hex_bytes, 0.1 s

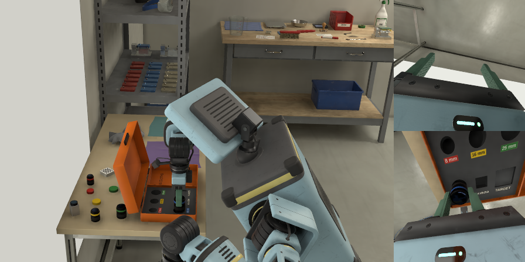R -39 980 1556, 1 100 0, 1 0 100, 40. L -39 910 968, -8 100 1, -1 0 -100, 110. Base. Camera 1052, 1 41 91, 100 -3 0

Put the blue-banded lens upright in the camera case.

7F680881B800800800AE0800800800800800800000800800800
